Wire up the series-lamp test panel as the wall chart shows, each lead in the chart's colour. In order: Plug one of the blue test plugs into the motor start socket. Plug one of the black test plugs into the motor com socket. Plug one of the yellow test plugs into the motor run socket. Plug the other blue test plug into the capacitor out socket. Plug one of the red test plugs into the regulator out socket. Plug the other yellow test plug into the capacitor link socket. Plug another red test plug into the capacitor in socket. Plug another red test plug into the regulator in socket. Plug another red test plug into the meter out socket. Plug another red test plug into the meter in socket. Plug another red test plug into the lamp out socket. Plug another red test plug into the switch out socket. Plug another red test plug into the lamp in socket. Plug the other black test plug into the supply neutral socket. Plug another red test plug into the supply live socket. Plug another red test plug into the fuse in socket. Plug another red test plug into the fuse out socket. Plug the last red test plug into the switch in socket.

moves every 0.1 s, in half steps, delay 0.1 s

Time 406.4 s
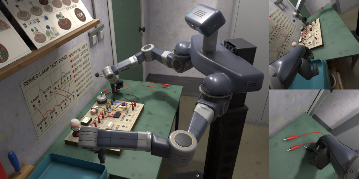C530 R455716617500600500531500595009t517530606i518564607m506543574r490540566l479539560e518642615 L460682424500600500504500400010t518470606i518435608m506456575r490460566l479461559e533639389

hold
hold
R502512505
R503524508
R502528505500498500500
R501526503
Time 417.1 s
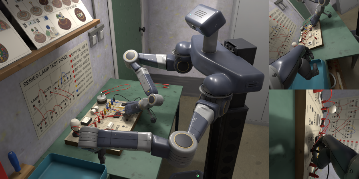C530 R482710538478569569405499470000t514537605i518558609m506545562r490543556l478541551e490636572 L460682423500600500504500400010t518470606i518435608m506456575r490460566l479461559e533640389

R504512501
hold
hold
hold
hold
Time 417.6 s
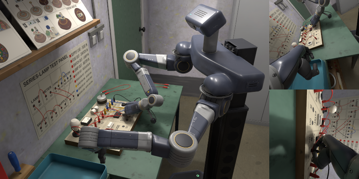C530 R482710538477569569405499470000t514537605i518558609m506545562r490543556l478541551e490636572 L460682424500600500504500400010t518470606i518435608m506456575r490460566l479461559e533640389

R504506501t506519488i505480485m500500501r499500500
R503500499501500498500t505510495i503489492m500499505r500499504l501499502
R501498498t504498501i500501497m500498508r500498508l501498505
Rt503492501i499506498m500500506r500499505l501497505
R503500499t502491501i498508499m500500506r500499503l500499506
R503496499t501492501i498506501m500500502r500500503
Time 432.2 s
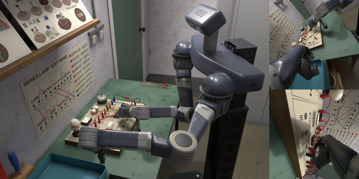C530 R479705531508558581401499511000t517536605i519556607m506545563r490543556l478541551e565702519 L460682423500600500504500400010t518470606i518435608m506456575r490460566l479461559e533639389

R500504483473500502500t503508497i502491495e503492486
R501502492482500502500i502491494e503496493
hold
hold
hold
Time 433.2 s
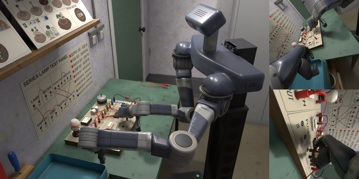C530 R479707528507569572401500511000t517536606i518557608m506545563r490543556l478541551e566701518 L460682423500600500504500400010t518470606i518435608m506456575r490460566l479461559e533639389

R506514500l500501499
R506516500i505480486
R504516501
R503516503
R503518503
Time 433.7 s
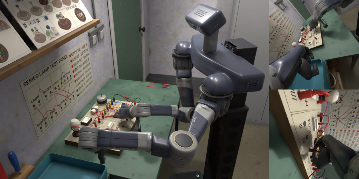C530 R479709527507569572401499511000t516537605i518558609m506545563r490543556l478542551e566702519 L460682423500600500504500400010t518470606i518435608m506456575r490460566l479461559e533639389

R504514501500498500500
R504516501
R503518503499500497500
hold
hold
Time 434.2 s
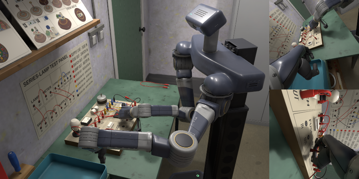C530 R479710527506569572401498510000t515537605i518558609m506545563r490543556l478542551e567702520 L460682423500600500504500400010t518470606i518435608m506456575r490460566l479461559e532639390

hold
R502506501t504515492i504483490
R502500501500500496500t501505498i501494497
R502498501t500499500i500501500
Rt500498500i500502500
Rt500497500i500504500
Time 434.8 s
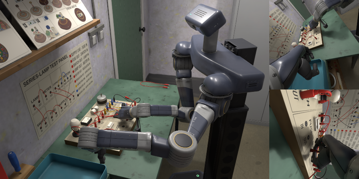C530 R479710527507569572401500510001t514535605i518558609m506545563r490543556l478542551e566702519 L460682423500600500504500400010t518470606i518435608m506456575r490460566l479461559e533639389

Rt500496500i499504500
R501494496t501495501i499505499m500499505r500500503l501498502
R499482487t502497501m500498507r500499504l501497504
R494456478497500501500m500499507r500498507l500499504
R487430478496500500500t502499500m500500506r500499504l500499503
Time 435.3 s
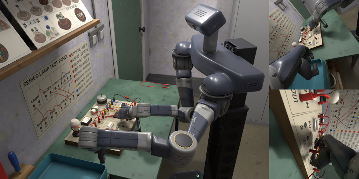C530 R479707525508569572401500510009t516530606i517565608m506543569r490542559l478540554e565700515 L460682423500600500504500400010t518470606i518435608m506456575r490460566l479461559e533639389

R481418499487500501500r500501503
R478416524475500503500m500501503r500500502l501500502e468456445
R475422546469500503500r500500502l501500502e463452447
R477430558469502503500
R481444555473502504500r500499501l500500502
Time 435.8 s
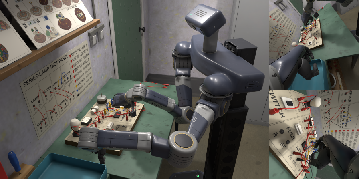C530 R473686529507582557401501511010t517529606i517565608m506544574r490541564l479539557e555687501 L460682423500600500504500400010t518470606i518435608m506456575r490460566l479461559e533639389

R484458545476500506500r500499501
R488470530483500504500r500499501
R493480517491500501500l500500501
R498490506496500500500
hold
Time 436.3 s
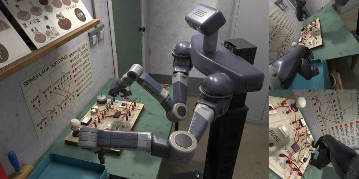C530 R469677536505591542401500511010t517529606i517565608m506544574r490540566l478539559e546680496 L460682423500600500504500400010t518470606i518435608m506456575r490460566l479461559e533639389

hold
hold
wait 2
R502502505
hold
R503500503
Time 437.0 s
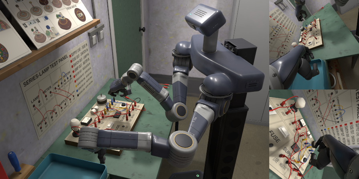C530 R469677537505591542401500511010t517529606i517565608m506544574r490540566l478539559e547680497 L460682423500600500504500400010t518470606i518435608m506456575r490460566l479461559e533639389

hold
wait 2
B497495496
B493486489
B488476481
B483467474
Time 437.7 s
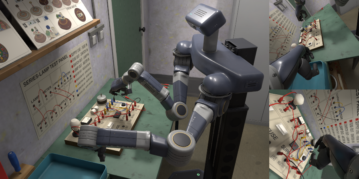C530 R472677545506590542401500514010t517529606i517565608m506544574r490540566l478539559e549680504 L460682432500600501501501400010t518470606i518435608m506456575r490460566l479461559e531639397

B478459467
B474453461
B471448457
B469444455
B468443453
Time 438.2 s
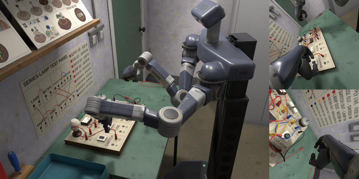C530 R491677591512591540404500529010t517529606i517565608m506544574r490540566l478539559e561681537 L463682481500600500486501401010t518470606i518435608m506456575r490460566l479461559e528639434

B468443452
B469444454
B471446457
B473451460
B477458465
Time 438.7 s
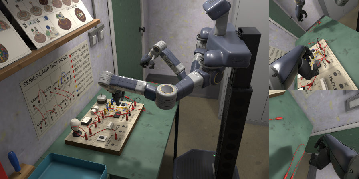C530 R521677638519591538411500545010t517529606i517565608m506544574r490540566l478539559e581680573 L474681534500600500470500405010t518470606i518435608m506456575r490460566l479461559e531639477

B481466472
B486474479
B491483486
B497493494
hold
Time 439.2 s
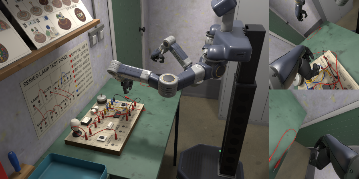C530 R536677655521591536414500551010t517529606i517565608m506544574r490540566l478539559e591680586 L482681556500600500463500407010t518470606i518435608m506456575r490460566l479461559e534639494

hold
hold
hold
hold
hold
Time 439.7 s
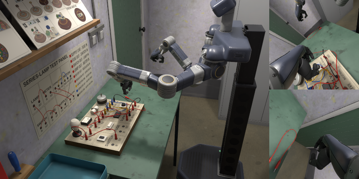C530 R536677654521591536414500551010t517529606i517565608m506544574r490540566l478539559e590680586 L482682555500600500463500407010t518470606i518435608m506456575r490460566l479461559e534639494

hold
hold
hold
R501496503499500502500
R496490505498498506500e491500507
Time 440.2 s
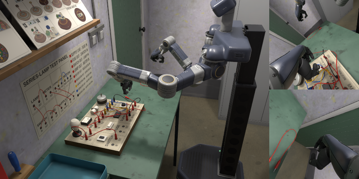C530 R535677654521591536414500551010t517529606i517565608m506544574r490540566l478539559e590680586 L482682555500600500463500407010t518470606i518435608m506456575r490460566l479461559e534639494

R486484508499496508500e483502515
R479480509498494510500e479502520
R474472511499494514500e475500525
R471464514499492519500e473500530
R467458517499490519500e468502539 L504498501
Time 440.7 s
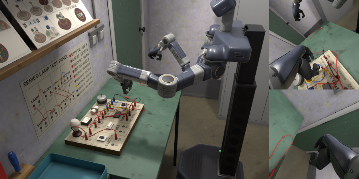C530 R528671657508593536412490546010t517529606i517565608m506544574r490540566l478539559e585681592 L482682555500600500463500407010t518470606i518435608m506456575r490460566l479461559e534639494

R465450518500488522500e463502546
R464444520502484522500e463502552
R464438520506482524500e464502559
R465436518508480523500e466502566
R467434517511478521500e469502574
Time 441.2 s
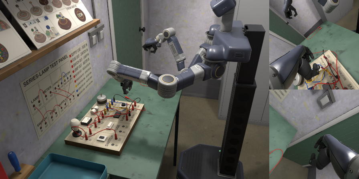C530 R517655662484591539410471532010t517529606i517565608m506544574r490540566l478539559e575681607 L482682555500600500463500407010t518470606i518435608m506456575r490460566l479461559e534639494

R470434516514476520500e472502582
R475438514515474517500e477502587
R479444509518474514500e481500592
R479452505519472512500e491500595
R480464503517472507500e498498598
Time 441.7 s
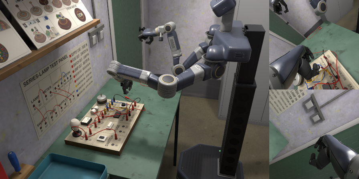C530 R508639665462580546410456504010t517529606i517565608m506544574r490540566l478539559e569681631 L482682555500600500463500407010t518470606i518435608m506456575r490460566l479461559e534639494

R480476501514472501500e506496601
R480492501511474498500e513496599
R480508501506476496500e522496599
R483522504501478492500e529494597
R487536510494482487500e536492594
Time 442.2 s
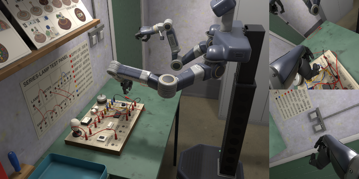C530 R502638665455578544411460479010t517529606i517565608m506544574r490540566l478539559e573679658 L482682555500600500463500407010t518470606i518435608m506456575r490460566l479461559e534639494

R494550515490484481500e543490588
R503562519487488478500e550490582
R512568524483492478500e554492575
R520570527481494477500e555492567
R525570529480498475500e556490560
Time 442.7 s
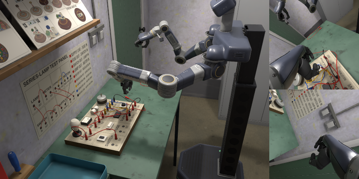C530 R503656669468590530407476473010t517529606i517565608m506544574r490540566l478539559e587676679 L482682555500600500463500407010t518470606i518435608m506456575r490460566l479461559e534639494

R531570529480500475500e555488552
R534566528479502477500e553490545
R537560527478506479500e550490537
R535552525478506479500e546490531
R535544520481506482500e540492524
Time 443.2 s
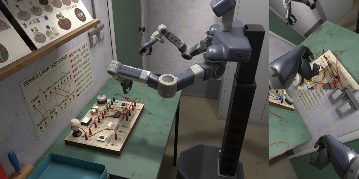C530 R513674676490599511402492480010t517529606i517565608m506544574r490540566l478539559e601674691 L482681555500600500463500407010t518470606i518435608m506456575r490460566l479461559e534639494

R531538519484506485500e535494520
R526530515487506489500e528494515
R520520510490504492500e520494510
R515512506493502495500e510496506
R508506501497502497500
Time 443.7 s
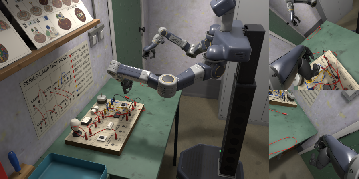C530 R519681679499600501401499484010t517529606i517565608m506544574r490540566l478539559e609673695 L482682555500600500463500407010t518470606i518435608m506456575r490460566l479461559e534639494

hold
hold
R502498501
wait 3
R503498499
hold
hold
L504498500500492500500
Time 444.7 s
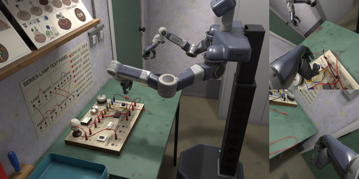C530 R519682679500600500401500485010t517529606i517565608m506544574r490540566l478539559e609673695 L482682555500600500463500407010t518470606i518435608m506456575r490460566l479461559e534639494

L504498501500484500500
L503500508499474502500
L500502515499464502500
L500504522500456500500e515500478
L500504522500454500500e515496478
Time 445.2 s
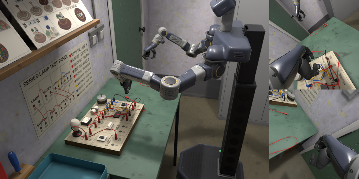C530 R519681679500600500401500485010t517529606i517565608m506544574r490540566l478539559e609672695 L482682557500600500486500401010t518470606i518435608m506456575r490460566l479461559e537640488

L501504520500454500500e514494480
L501504520502456501500
L501504520501458503500
L501506520499458502500
L500504522500460500500
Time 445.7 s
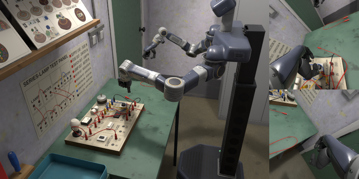C530 R519681679500600500401500485010t517529606i517565608m506544574r490540566l478539559e609673695 L481684563500600500527500404010t518470606i518435608m506456575r490460566l479461559e541638484

L501506520502462501500e501478498
L501506520502464501500e500472500
L501506520500464500500
L501504520500466500500
L501504520500468500500
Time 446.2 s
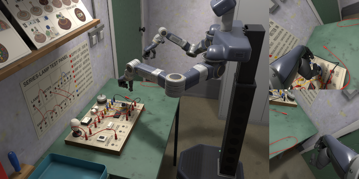C530 R519682679500600500401500485010t517529606i517565608m506544574r490540566l478539559e609672695 L481686569500600500559500419010t518470606i518435608m506456575r490460566l479461559e541631484

L502506518500468500500
L502506518499468502500e487470523
L502506518499468502500e486470525
L501506520502468501500e485476526
L503508520500468500500
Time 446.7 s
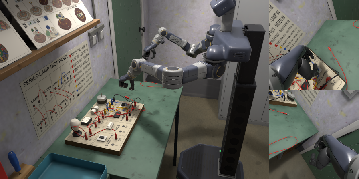C530 R519681680500600500401500485010t517529606i517565608m506544574r490540566l478539559e609672695 L481688574500600500580500441010t518470606i518435608m506456575r490460566l479461559e538623490

L501508520500468500500
L502508522500466500500
L502508522500464500500
L501510524500462500500e476492551
L501512526500458500500
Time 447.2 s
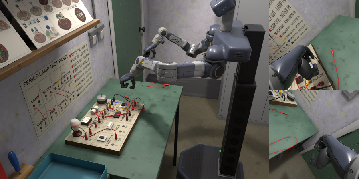C530 R519682680500600500401500485010t517529606i517565608m506544574r490540566l478539559e609673695 L480690580500600500595499469010t518470606i518435608m506456575r490460566l479461559e532621501

L501512526499456502500
L500514528501454503500
L502516529500452500500
L502518529500450500500e479512582
L502520529500450500500
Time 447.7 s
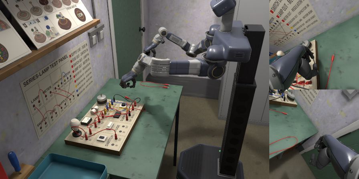C530 R519682680500600500401500485010t517529606i517565608m506544574r490540566l478539559e609672695 L480695588500600500599500512010t518470606i518435608m506456575r490460566l479461559e526624519

L501520530500448500500
L502524529500448500500
L501528530500450500500
R501498496 L499534530500452500500e503536587
L499540530499456502500e509534587
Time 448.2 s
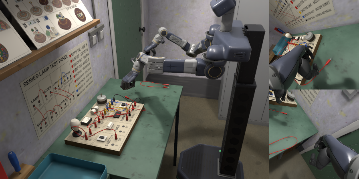C530 R519682680500600500401500485010t517529606i517565608m506544574r490540566l478539559e609672695 L480702597501600500582499557010t518470606i518435608m506456575r490460566l479461559e524632541

L501548526499468502500
L502552522500480500500
L500544511500490500500
L501530503
L501516498
